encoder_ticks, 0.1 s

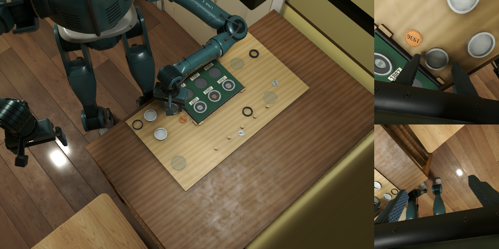R joints 105 40 -87 84 -79 104 -135, 509 -219 1095, 0 0 -100, 0 -100 0, 110. L joints 46 47 -61 121 62 -100 34, 363 184 843, 0 1 -100, -50 -87 -1, 57. Torso joints 384. Base. Camera 981 52 2141, -38 12 -92, 27 96 1
3248,2501,1058,2999,1145,3231,517,110,2570,2581,1356,3428,2755,910,2439,57,384,0,0,2048

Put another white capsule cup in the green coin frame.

3248,2501,1058,3000,1145,3231,517,110,2555,2581,1346,3418,2735,929,2433,57,384,0,0,2048
